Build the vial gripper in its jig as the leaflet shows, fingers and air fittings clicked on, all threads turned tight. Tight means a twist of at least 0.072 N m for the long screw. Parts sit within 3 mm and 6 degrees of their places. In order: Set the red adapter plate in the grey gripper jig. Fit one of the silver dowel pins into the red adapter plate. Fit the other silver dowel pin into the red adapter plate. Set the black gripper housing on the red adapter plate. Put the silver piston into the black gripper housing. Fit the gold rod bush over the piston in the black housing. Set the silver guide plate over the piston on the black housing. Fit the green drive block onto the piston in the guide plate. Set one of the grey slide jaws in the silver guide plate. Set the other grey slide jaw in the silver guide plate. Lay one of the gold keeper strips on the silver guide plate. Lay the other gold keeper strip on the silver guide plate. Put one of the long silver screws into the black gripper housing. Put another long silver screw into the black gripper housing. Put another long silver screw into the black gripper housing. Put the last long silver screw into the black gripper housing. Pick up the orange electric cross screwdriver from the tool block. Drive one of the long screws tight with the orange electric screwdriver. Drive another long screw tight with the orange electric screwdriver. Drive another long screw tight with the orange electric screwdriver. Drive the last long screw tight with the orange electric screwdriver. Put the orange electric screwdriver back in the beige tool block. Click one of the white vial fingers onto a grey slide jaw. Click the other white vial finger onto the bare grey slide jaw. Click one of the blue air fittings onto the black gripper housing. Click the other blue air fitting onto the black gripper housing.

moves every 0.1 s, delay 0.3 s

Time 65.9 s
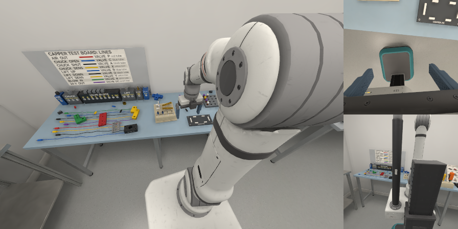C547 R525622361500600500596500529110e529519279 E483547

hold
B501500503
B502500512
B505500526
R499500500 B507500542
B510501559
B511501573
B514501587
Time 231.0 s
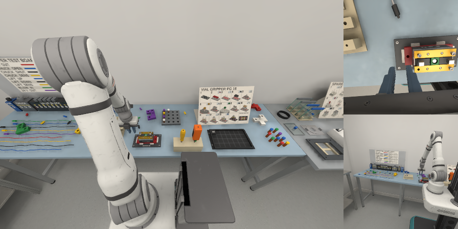C546 R434662364500600501600500504021e456529309 E410546

R435500509500499500500
R435501509500498501500
R435502509500498501500
R437507510
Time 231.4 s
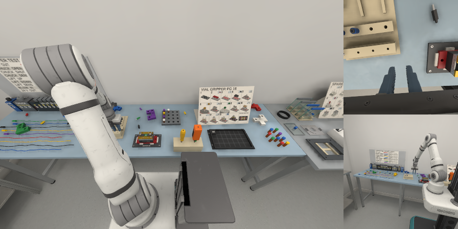C546 R404662368500600500600500506021e440535314 E410546

R440514509500499500500
R454516507
R477510503500499501500
R495502501
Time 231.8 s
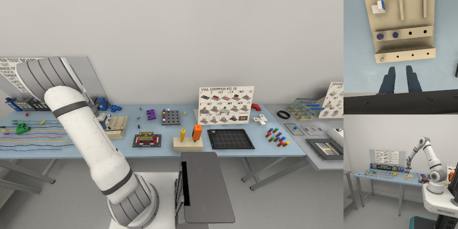C546 R382663371500600500600500508021e429541317 E410546

hold
hold
R500511501
R501520501
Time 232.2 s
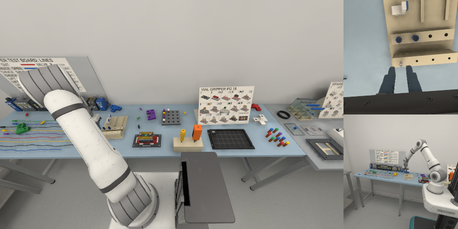C546 R373667372500600500600500509021e422547320 E410546

R501521500
R500514500
R500507499
R500504500
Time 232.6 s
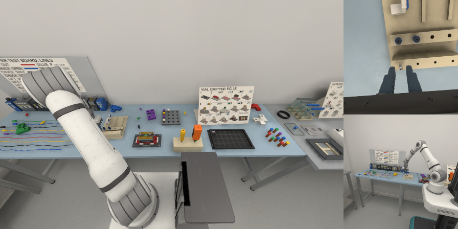C546 R373672372499600500600501509021e421549322 E410546

hold
hold
R500499500500500500479
hold
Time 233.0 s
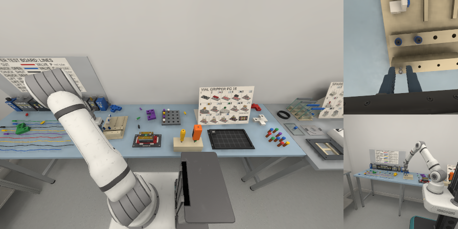C546 R373675372499600500600501509021e419551323 E410546

hold
hold
hold
hold
hold
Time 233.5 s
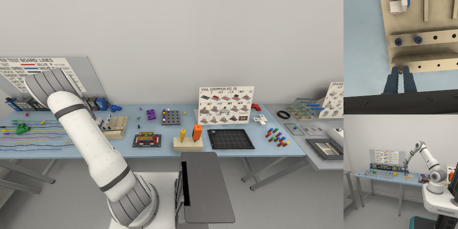C546 R373675372499600500600501509009e419551323 E410546

hold
R500489500
R500477500
R500470500
R502470499
R506462499
R514453498500501500500
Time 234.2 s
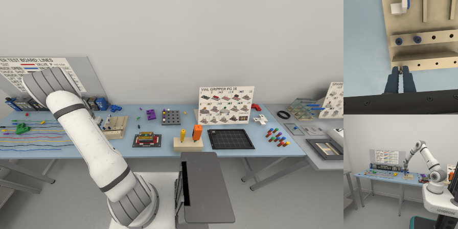C546 R373671372499600500600501509008e421549321 E410546

R532455494500502500500
R549466491500502499500
R562482489500502499500
R566493489
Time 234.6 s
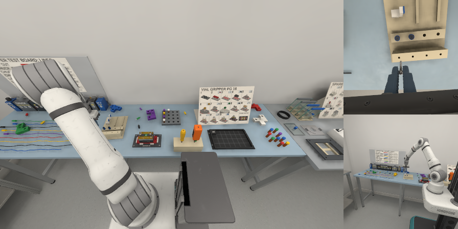C546 R375655372499600500600501509008e427541316 E410546

R568499488499502500500
R568500488
R568500488500502499500
R568501488
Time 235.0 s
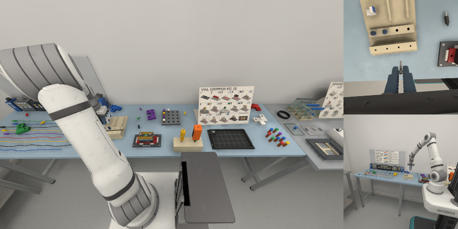C546 R398646368499600501600501506008e442531307 E410546

R567503488500502499500
R565506488
R552516491
R536524494500501499500
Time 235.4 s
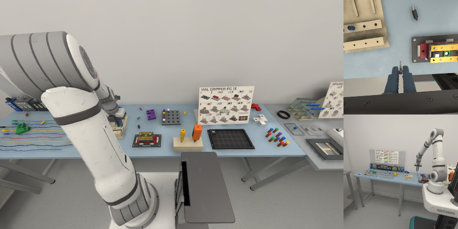C546 R425646363499600501600501503008e455525300 E410546

R518521497
R507510499
hold
hold
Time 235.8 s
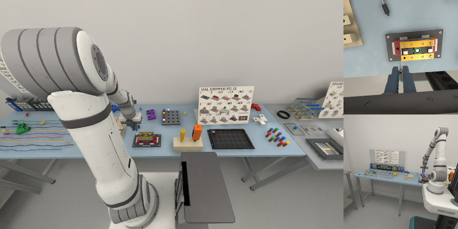C546 R446651360499600500600501502008e462524298 E410546

hold
hold
R499506500500500501500
R499511500499500501500
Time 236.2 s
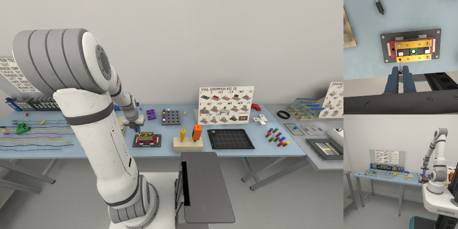C546 R448654359500600500600500501008e462524300 E410546

R499511500
R500506500
R500503499
R500503500
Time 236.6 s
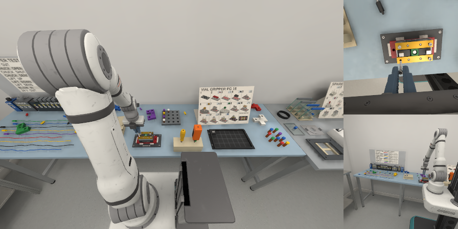C546 R448656359499600500600501501008e462525302 E410546

R500503500
R500502500
hold
hold
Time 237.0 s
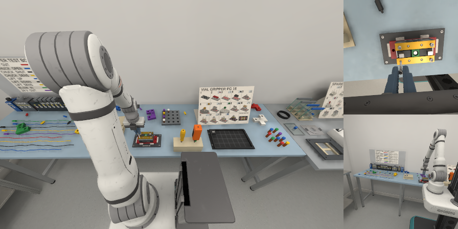C546 R448658359499600500600501501008e461526304 E410546

R500501500
R500503500
R500508500
R500511500
R500511500
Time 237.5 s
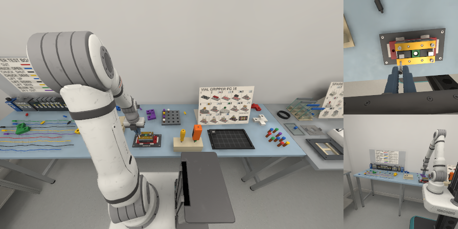C546 R448659359499600500600501501008e461526304 E410546

R500509500
R500505500
R500502500
hold
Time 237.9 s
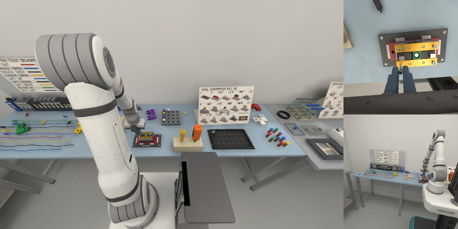C546 R448663359499600499600501501008e461527307 E410546

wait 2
R500506500
R500512500
R500515500
R500512500
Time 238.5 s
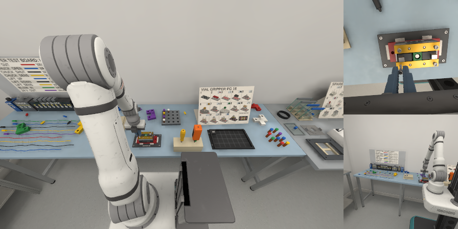C546 R448664359499600500600501501008e460528309 E410546

R500508499
R500504500
hold
R500500500
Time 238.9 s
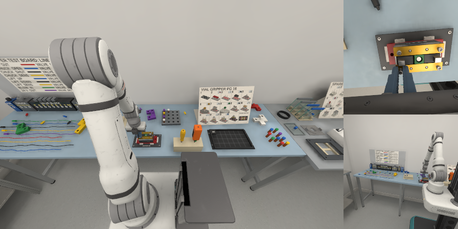C546 R448669359499600499600501501008e459530313 E410546

hold
hold
R500500500500500500510
R500500500500500500507
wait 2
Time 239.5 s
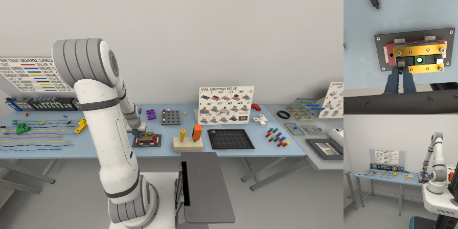C546 R448670359499600499600501501008e459531314 E410546

hold
hold
R500489500500502500500
R500471500500506500500
R500452500501512500540
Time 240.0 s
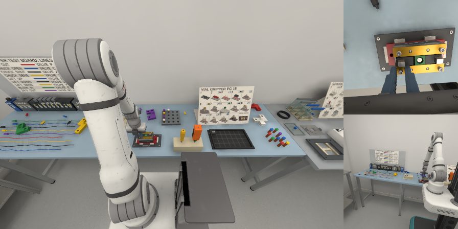C546 R448670359499600499600501501015e459531314 E410546

R500440500501517500540
R502435500500521500540
R505433500499523500536
R516438498499525500500
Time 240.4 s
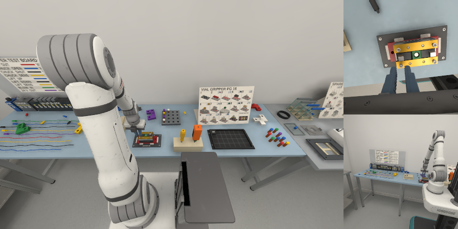C546 R448660359499600500600501493015e461526305 E410546

R531445497500528499500
R547459496500528499500
R558475496500527500500
R565489495499525500500
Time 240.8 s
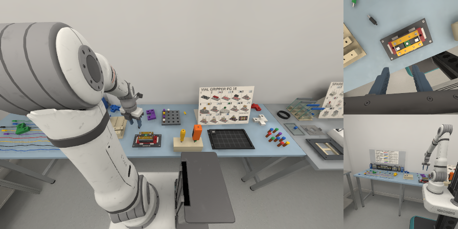C546 R452631359499600500591501458054e467520280 E410546

R568497495499523500500
R568500495499521499500
R568501495500521499500
R568501495500522499500
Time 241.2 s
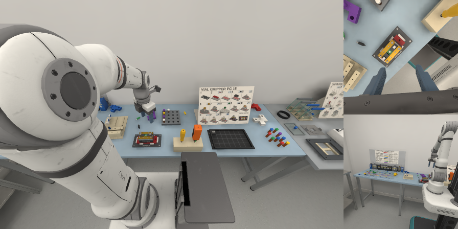C546 R472622357499600501572501431058e469520274 E410546

R569501495500522499500
R569502495499521499500
R569503495499522499500
R567508495499523499500
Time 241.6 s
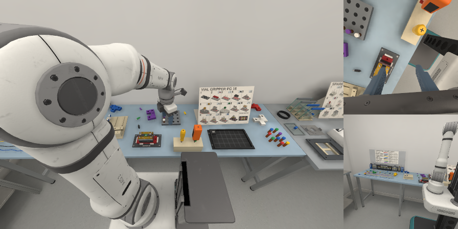C546 R500621355499600501548501412058e472520277 E410546

R565515496500524499500
R550517497500520499500
R526511498500511499500
hold
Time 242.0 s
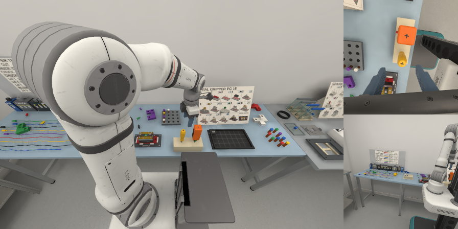C546 R527622354499600500519500402058e480521285 E410546

hold
hold
hold
R500501500
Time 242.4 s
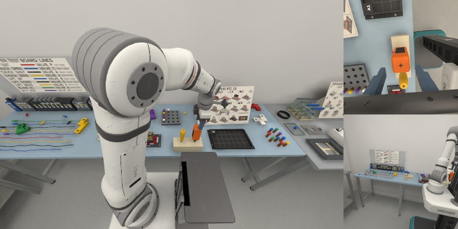C546 R540626353500600500501500400058e487523290 E410546

hold
R500501501
hold
hold
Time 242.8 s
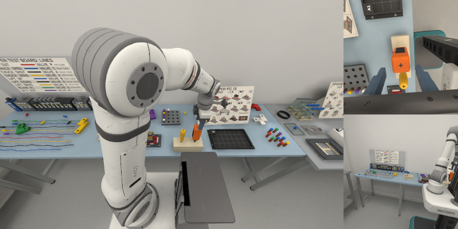C546 R540627353500600500501500400058e487523290 E410546

hold
R500514499
R501529499499500500500
R501537500
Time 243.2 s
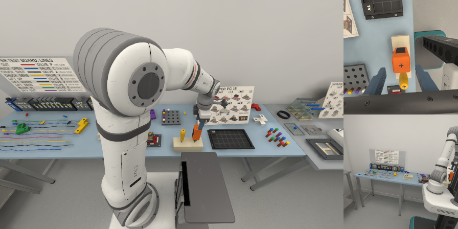C546 R540627353500600500501500400058e487523290 E410546

R501535501
R499530500
R499524500
R500515500
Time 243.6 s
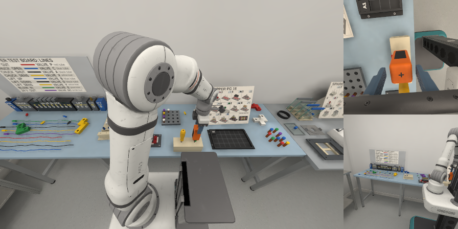C546 R540638353500600499501499400058e490525294 E410546

R500507500
hold
hold
R500499500500500500460
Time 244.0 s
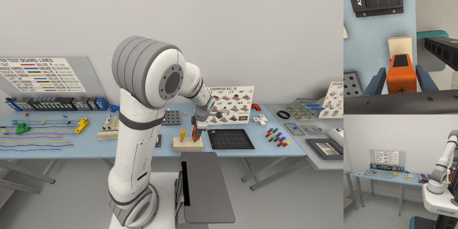C546 R540646353500600499501499400058e494527298 E410546

R500499500500500500460
R500499500500500500460
R500500500500500500460
R500500500500500500460
R500500500500500500490
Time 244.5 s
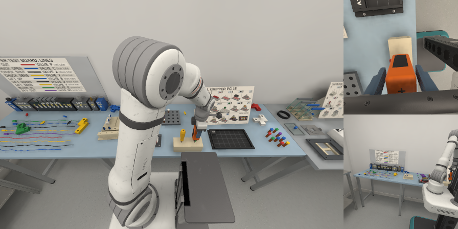C546 R540647353500600500501500400053e494527299 E410546

R500500500500500500490
R500500500500500500490
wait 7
R500499500
hold
hold
R500485500
R500471500
R500463500
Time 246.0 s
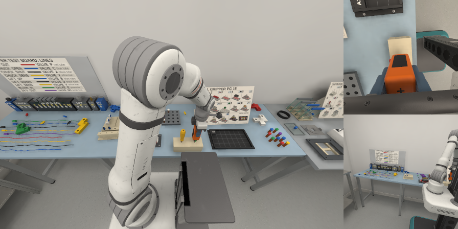C546 R540647353500600499501499400042e494527299 E410546

R498463501
R492463506500501500500
R482464512500502500500
R467465520501504500500
